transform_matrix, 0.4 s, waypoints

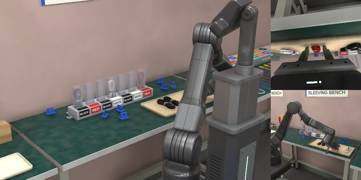R 408 -497 20, 76 -2 -64, 2 100 0, 48. Base. Camera -789 907 739, 73 -59 -35, -63 -77 -1
matrix: -0.645 0.025 0.764 0.408 0.018 1.000 -0.018 -0.497 -0.764 0.002 -0.645 0.020; gripper: 0.048
base: 0.000 0.000 0.000

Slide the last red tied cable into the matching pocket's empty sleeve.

matrix: -0.644 0.025 0.764 0.408 0.018 1.000 -0.018 -0.498 -0.764 0.002 -0.645 0.020; gripper: 0.023
